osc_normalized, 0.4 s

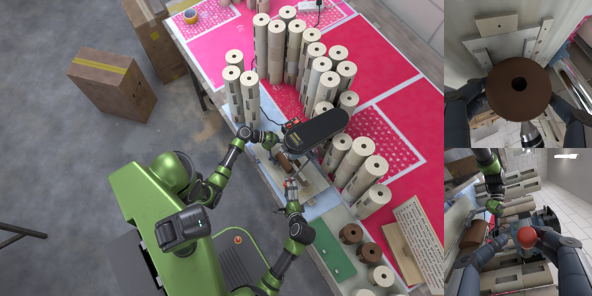R 458 115 975, 42 91 1, 14 -7 99, 34, tips 0 -24 146, 12 25 147, -12 29 148. L 559 275 808, 29 -73 -62, 91 1 42, 75, tips 0 46 145, 12 -46 146, -12 -46 146. Base. Camera 153 -191 2319, 10 41 -91, 86 -49 -13

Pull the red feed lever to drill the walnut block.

[0.033, 0.003, -0.214, -0.108, -0.235, 0.006, 0.71, 0.000, 0.000, 0.000, 0.000, -0.008, -0.008, 0.000, -0.030, -0.011, 0.000, 0.000, 0.000, 0.000, 0.000, 0.000, 0.06, 0.000, 0.000, 0.000, 0.000, 0.000, 0.000, 0.000, 0.000, 0.000, 0.000, 0.000, 0.000]
